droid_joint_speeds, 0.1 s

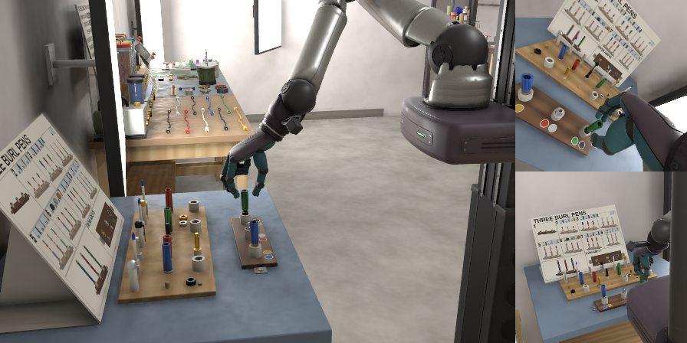R joints 56 65 54 123 37 -36 -84, 501 -30 89, 3 -1 -100, 100 7 3, 29, tips 15 25 124, 23 68 125, 7 69 125, -10 41 65, -21 39 59. Torso joints 818. Base. Camera 542 1093 514, -6 -95 -32, -100 7 -1

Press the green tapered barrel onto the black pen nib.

[0.16, -0.10, 0.08, 0.17, 0.01, 0.00, 0.00, 0.70, 0.000, 0.000, 0.000, 0.000, 0.000, 0.000, 0.000, 0.000, 0.000, 0.000, 0.000, 0.000, 0.000, 0.000, 0.000, 0.002, 0.000, 0.000, 0.00]
